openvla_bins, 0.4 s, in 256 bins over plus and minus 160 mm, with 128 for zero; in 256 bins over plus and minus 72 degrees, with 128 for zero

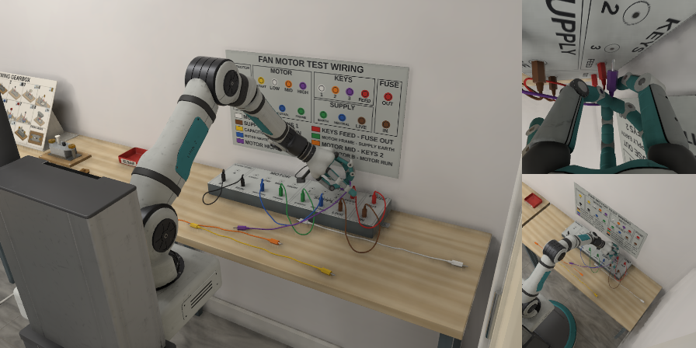R 273 19 1464, 83 52 19, 53 -85 0, 0, tips 0 -6 133, 27 -9 147, 4 4 134, -6 4 134, -111 -36 130. Base. Camera 814, -5 -88 -46

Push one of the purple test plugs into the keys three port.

125 131 130 128 128 128 9 128 128 128 128 128 128 128 128 128 128 128 128 128 128 128 128 128 128
